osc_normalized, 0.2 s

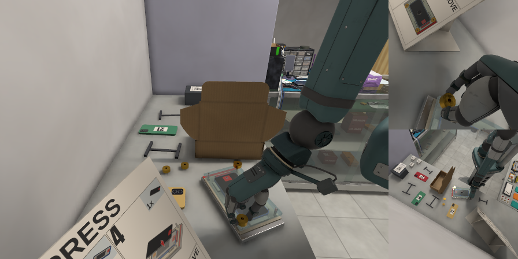R 260 381 52, 0 0 -100, 50 87 0, 9, tips 10 30 124, 19 63 125, 6 44 70. Base. Camera 78 664 452, 68 -55 -49, -62 -78 1

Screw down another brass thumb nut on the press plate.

[0.000, 0.000, 0.000, 0.000, 0.000, 0.000, 1.00, -0.003, -0.039, 0.010, -0.017, 0.040, 0.012, 0.000, 0.000, 0.000, 0.000, 0.000, 0.000]
